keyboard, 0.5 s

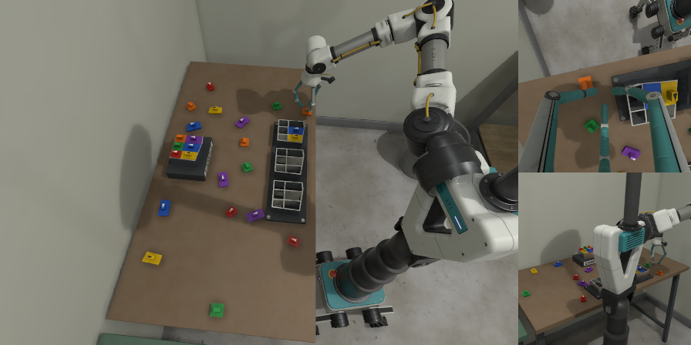R 217 979 918, 2 100 -1, -74 1 -67, 32, tips 0 -22 199, 19 11 199, -19 11 199. Base. Camera 1946, 0 86 50, 100 0 0

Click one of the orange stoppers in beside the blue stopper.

> d19 f59 w42 i1 e37 j1
